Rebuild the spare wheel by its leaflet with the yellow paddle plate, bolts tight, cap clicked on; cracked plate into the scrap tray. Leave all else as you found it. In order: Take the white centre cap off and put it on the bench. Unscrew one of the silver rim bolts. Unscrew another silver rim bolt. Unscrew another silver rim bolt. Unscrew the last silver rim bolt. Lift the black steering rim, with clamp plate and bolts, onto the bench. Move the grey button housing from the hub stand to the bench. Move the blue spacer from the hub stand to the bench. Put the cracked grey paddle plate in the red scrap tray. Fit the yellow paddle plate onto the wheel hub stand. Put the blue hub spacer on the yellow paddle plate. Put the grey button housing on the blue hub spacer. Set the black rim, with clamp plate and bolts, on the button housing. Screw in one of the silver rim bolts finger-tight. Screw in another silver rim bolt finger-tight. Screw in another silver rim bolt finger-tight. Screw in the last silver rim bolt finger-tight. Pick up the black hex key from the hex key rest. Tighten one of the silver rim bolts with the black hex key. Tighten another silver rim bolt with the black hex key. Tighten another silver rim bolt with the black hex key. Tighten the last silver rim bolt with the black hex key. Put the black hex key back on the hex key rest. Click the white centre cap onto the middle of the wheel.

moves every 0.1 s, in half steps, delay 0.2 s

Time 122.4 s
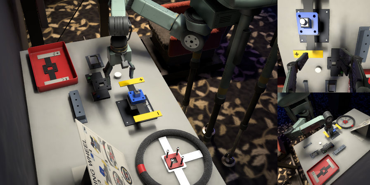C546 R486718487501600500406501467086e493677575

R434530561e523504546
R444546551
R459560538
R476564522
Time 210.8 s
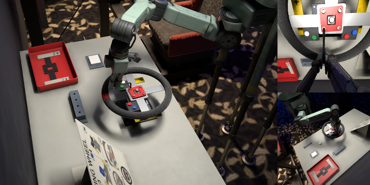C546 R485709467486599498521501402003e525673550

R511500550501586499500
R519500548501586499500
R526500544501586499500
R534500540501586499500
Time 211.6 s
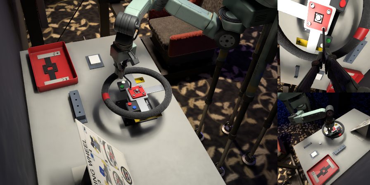C546 R494709485493599511413499452004e529665562

R554500502500590497500
R555500495500592497500
R552500485500588497500e501498501
R549500477500590497500e496506498
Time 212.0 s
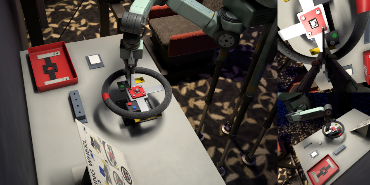C546 R504709487501599513401499515004e532660564

R547500471497590497500e489516494
R537500469497576497500e493510493
R527500470497560497500e500498492
R518500478499538499500e502494493
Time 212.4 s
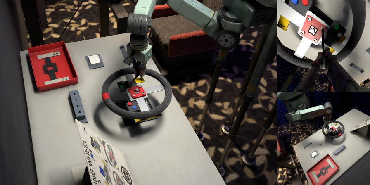C546 R513709483509599510428499569004e531662563

R509500486499518499500
hold
R506500492
hold
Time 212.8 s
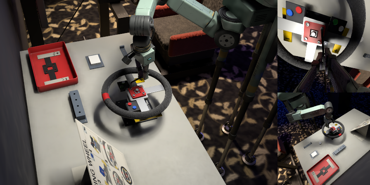C546 R515709481511599508443499582005e531661562

hold
R506500489499510499500
R509500486499516499500e496508498
R511500485496520498500e492514497
R511500482496522498500e492514497
R509500481499524499500e495510494
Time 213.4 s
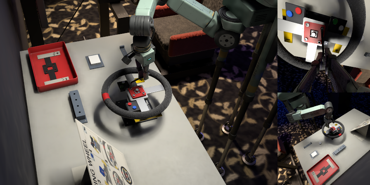C546 R516709480511599508447499585005e530663562

R509500481499524499500
R509500481497522500500
R509500481497522500500
R509500481497522500500
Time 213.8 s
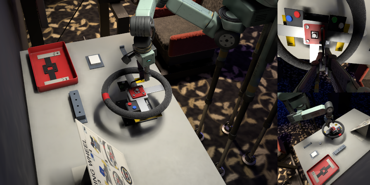C546 R517709478512599506458499591005e530664561

R508500479496524498500
R507500478496524498500
R507500478497524500500e495508494
R507500478497522500500e492514494
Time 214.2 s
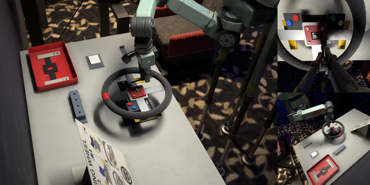C546 R518709476513599505470499595005e530662560

R505500479496522498500e492514494
R505500479496520498500e494512497
hold
hold
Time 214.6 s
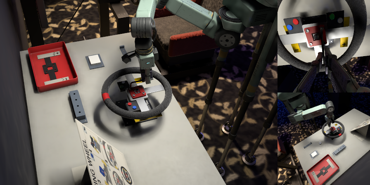C546 R518709475514599503482499598005e529665559

hold
R504500483497510500500
R504500480497516500500
R504500475496522501500
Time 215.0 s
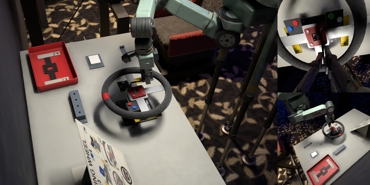C546 R518709474514599504484499599006e529665559

R504500472494524500500
R500502497500500500500
hold
hold
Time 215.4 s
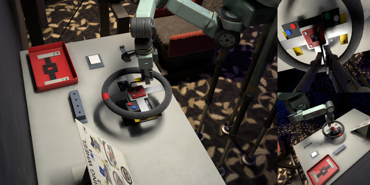C546 R518709475514599504489497599007e529664559

hold
hold
hold
R502500496497502500500
R498502504494476500500
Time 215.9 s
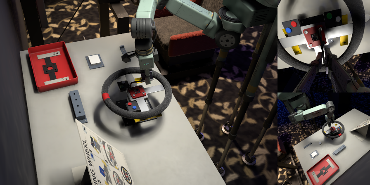C546 R518709475513599505487497599007e529665559

R495502513492452500500
R495502513494464500500
R496500504499484499500
R499500499
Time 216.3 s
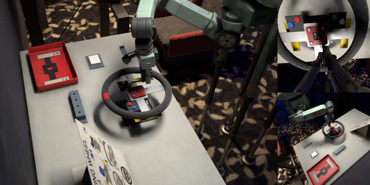C546 R518709476513599503465501594004e528668561

hold
hold
hold
R500496500
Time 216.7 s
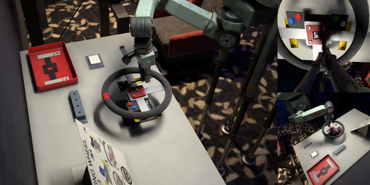C546 R518709477513599504462501593003e528667561

R500486503499492501500
R498476507499484501500
R492480512500470500500
R485488519501452499500
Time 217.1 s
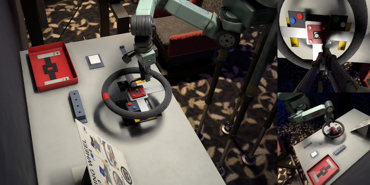C546 R517707477512599504457501590003e528667561

R475496523503430500500
R465498524503410500500e499502496
R457500521501400501500e500498494
R450500513500396500500e503492494
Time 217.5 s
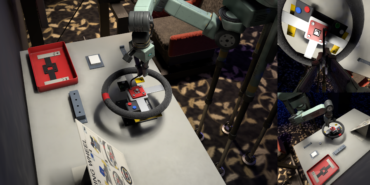C546 R512705482509599511419501559003e527668560

R446500500500396500500e502490487
R444498489501396501500e497500481
R446500476500396503500
R448502467500394503500
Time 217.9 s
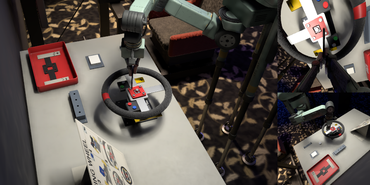C546 R501705482499599514401501485003e527668557

R455502454499396501500
R460500444499394501500
R470500438499394501500
R480498431500394503500
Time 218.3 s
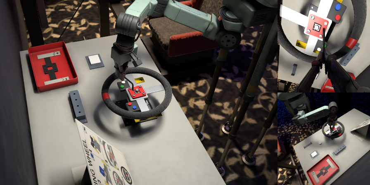C546 R491705473489599509441501419003e525671550

R492500435499406501500
R500504443499420501500
R502510460499444501500
R502512479499470501500
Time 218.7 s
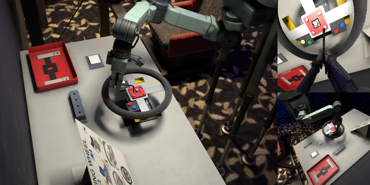C546 R488705461486599500501501400003e525673543

R503508492
hold
hold
hold
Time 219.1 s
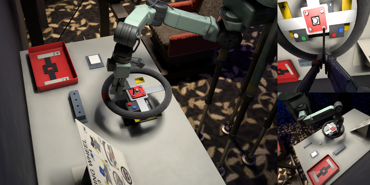C546 R489707457485599497521500402003e524675541

R500502500
hold
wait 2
R502508493514494495500
R500516489527492491500
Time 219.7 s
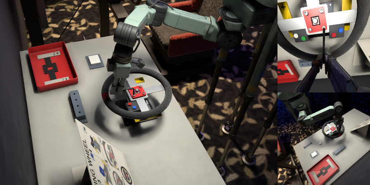C546 R488707457485599497521500402003e524675541

R502514490521494494500
R502508496e505492482
R500502500e504486499
R497502497e505488506
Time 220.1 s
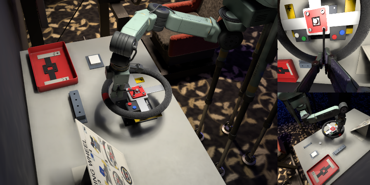C546 R489710455490599510526512404003e526674531

R499502499494500503500
R501498504486502505500
R501496507481502506500
R501496507483500505500
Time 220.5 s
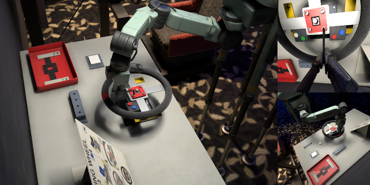C546 R489710456488599505525508404003e526672535

R500498503490500501500
R499500501
hold
hold
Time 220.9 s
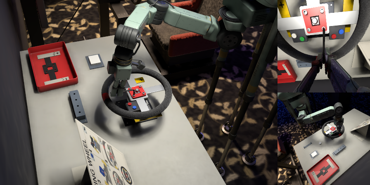C546 R489709456486599497525500403003e525673541

hold
hold
R497500511500518500500
R496500522500538500500
R498498537501560501500
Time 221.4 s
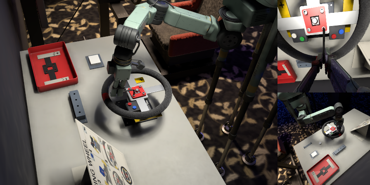C546 R489709457486599497520500402003e525673542

R504498545501576501500
R512500549500584500500
R519500548500586500500
R526500544501586499500
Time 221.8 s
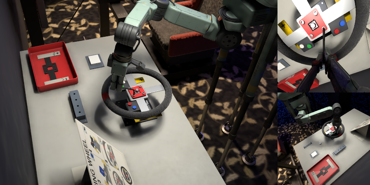C546 R489709466486599504467499406003e526670547

R534500537503586497500
R541500533501588499500
R544500525501586499500
R549500518500586497500
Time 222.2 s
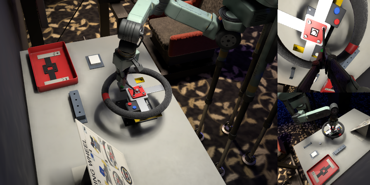C546 R496709475491599512416499445004e527666553

R550500511500586497500
R552500501500586497500
R553500492500588497500
R550500484500588497500
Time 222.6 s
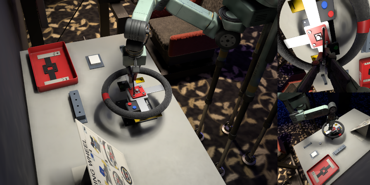C546 R506709478500599515400499506004e529662555

R549500477500588497500e497504494
R547500468497590497500e492514491
R538500462497588497500e491516490
R530500462497576497500e496506487
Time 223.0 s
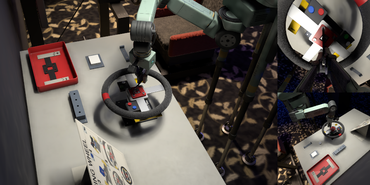C546 R516709474509599512424499565004e530661554

R521500467499560499500e500496489
R511500476499536499500
hold
R503500492
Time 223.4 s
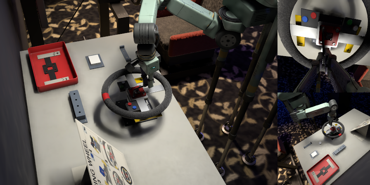C546 R520709469513599508456499590004e530661552

hold
hold
R505500490497510500500
R506500486497516500500e496508498
R506498483499520499500e493516495
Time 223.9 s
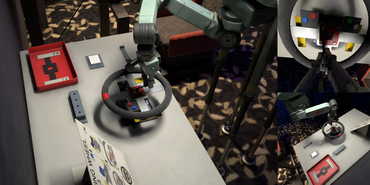C546 R521709469513599507457499590004e530661552

R505498482499522499500e494514497
R506500483496522498500e494510497
R505500482496522498500
R505500482497522500500
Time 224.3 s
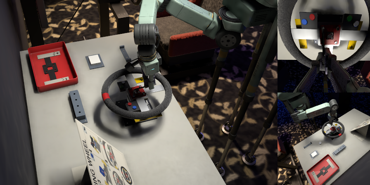C546 R521709467514599506467499594004e528664551

R505500482497522500500
R505500482497522500500
R504500480497522500500
R504500480497522500500
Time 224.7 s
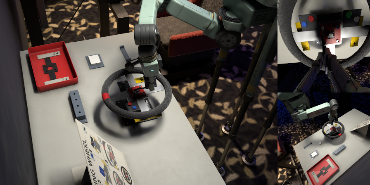C546 R522709465514599504479500598004e529663550

R502500482497522500500e496508493
R502500479497524500500e493516493
R502500479497524500500e493514493
R502500482497520500500e495510494
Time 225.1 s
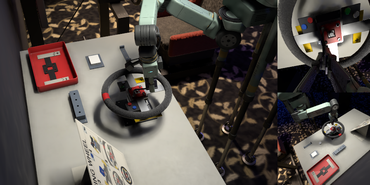C546 R522709463515599502491499600004e528664549

R501500486
hold
hold
R499498487496510498500
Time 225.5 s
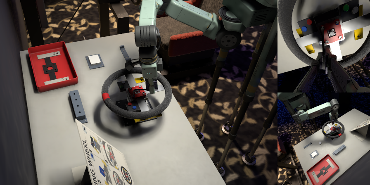C546 R522709462515599501499499600004e528665549

R501500483497516500500
R501500480497522500500
R500500479497524500500
R500500479497524500500
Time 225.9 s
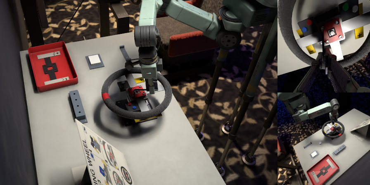C546 R522709461515599500505499600004e528665548

R498500477497524500500
R498500477496524501500
R498500480496522501500e496508496
R498500480496522501500e493514495
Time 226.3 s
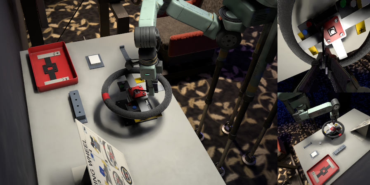C546 R522709458515599499518499598004e528664547

R495500477497524500500e495512494
R495500477497524500500e496508493
R494500479496524501500e499504496
R494500479496524501500
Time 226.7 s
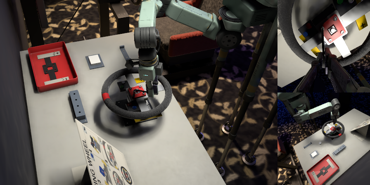C546 R522709457514599497529498596004e527666546

R494500479496524501500
R494500479496520501500
R499502499500496500500
hold
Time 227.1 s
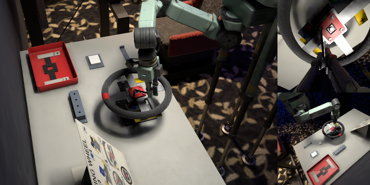C546 R522709456514599496539498592006e527666545

hold
hold
hold
hold
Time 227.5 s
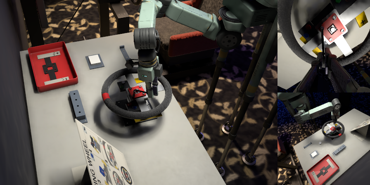C546 R522709456515599497533498594005e527666545

R501502504496484501500
R504502513493464501500
R502502511497472500500
R500500503
R500500500500498500500
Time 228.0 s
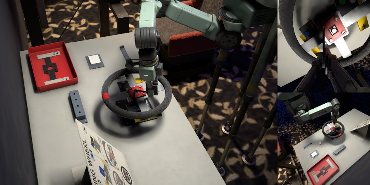C546 R522710458514599497518501598004e527668547

hold
hold
hold
hold
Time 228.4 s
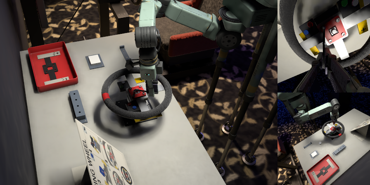C546 R522710458514599497516501599003e527668547

R500496500500498500500
R500486506500492500500
R501476513500482500500
R503480527500464500500
R501488540501444499500
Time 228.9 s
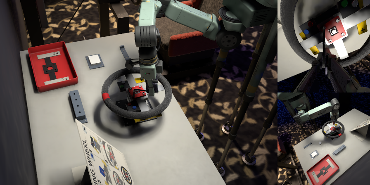C546 R522708459514599498512501599003e527667548

R496496555503420500500
R489500565503402500500e497510527
R477500567503392500500e502502528
R466500561503392500500e509486530
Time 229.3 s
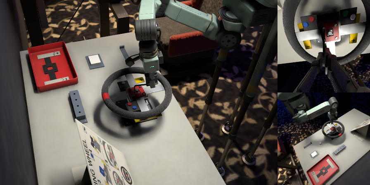C546 R522705469513599505463500593003e526670553

R458500549503392500500e507490523
R452498539503390500500e509486522
R446500527500390500500e505494517
R444500516500390500500e501504513
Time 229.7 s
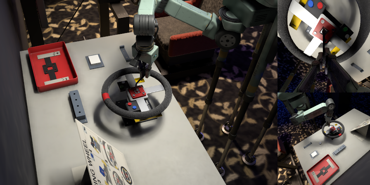C546 R514705481505599515407499536003e528668558

R445500502501390501500e503496506
R448500491501388501500e500502503
R456500478499390501500e493514495
R463500469499388501500
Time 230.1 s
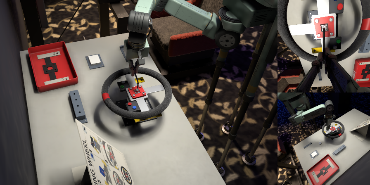C546 R502705483492599514410499456003e528668560

R473500459499390501500
R485502454500392500500
R498500453501398501500
R506502459499412501500
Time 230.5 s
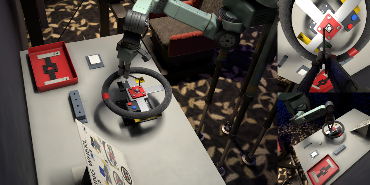C546 R495705476485599503473499404003e525673557

R507508472499438501500
R506514486500466500500
R503510494500486500500
hold
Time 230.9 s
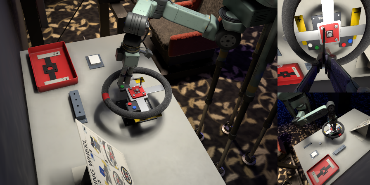C546 R496707469485599494529499404003e524676555

hold
hold
hold
R499510493519496497500e507472466
R496516490533492494500e510460437
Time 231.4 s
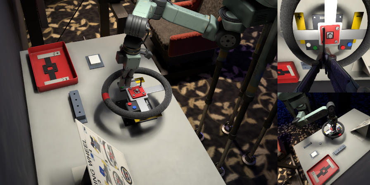C546 R496707468485599494532499405003e524676555

R499510490523494498500e505478452
R500508497508498500500e502494485
R500504500
R500504497
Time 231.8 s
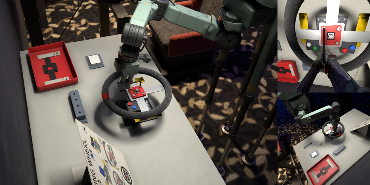C546 R495710466487599509536513408003e525671546

R500502500491500502500
R500500506484502504500
R500496508480502502500
R501496507483500502500
